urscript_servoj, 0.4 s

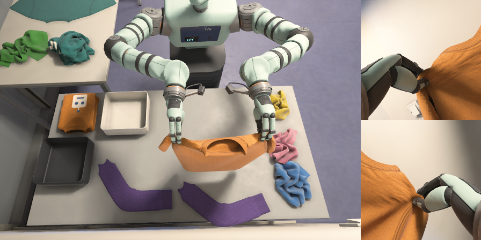R joints 120 52 -75 79 51 -75 102, 750 -117 1212, 76 -1 -65, 64 -15 76, 0, tips 15 37 103, 19 49 106, 5 44 104. L joints 119 53 -73 80 50 -74 100, 751 123 1212, 77 0 -64, -64 -14 -76, 0, tips 15 -36 103, 19 -48 105, 5 -45 104. Torso joints 146. Base. Camera 965 -98 1797, -42 -1 -91, 3 100 -3
servoj([2.0960, 0.8998, -1.3024, 1.3872, 0.8820, -1.3104, 1.7759]) # right
rq_move(255) # right
set_thumb([0.015, 0.037, 0.103]) # right
set_index([0.019, 0.049, 0.106]) # right
set_middle([0.005, 0.044, 0.104]) # right
servoj([2.0777, 0.9165, -1.2826, 1.3959, 0.8683, -1.2881, 1.7527]) # left
rq_move(255) # left
set_thumb([0.015, -0.036, 0.103]) # left
set_index([0.019, -0.048, 0.105]) # left
set_middle([0.005, -0.045, 0.104]) # left
set_torso([0.146])
set_base([0.000, 0.000, 0.0000])

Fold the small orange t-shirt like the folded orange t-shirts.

servoj([2.0610, 0.9004, -1.3148, 1.3775, 0.8419, -1.2275, 1.7195]) # right
set_thumb([0.018, 0.067, 0.084]) # right
set_index([0.016, 0.023, 0.092]) # right
set_middle([0.004, 0.036, 0.099]) # right
servoj([2.0429, 0.9163, -1.2960, 1.3881, 0.8250, -1.2110, 1.7026]) # left
set_thumb([0.018, -0.066, 0.084]) # left
set_index([0.016, -0.024, 0.092]) # left
set_middle([0.004, -0.035, 0.099]) # left
set_base([0.000, 0.000, -0.0001])
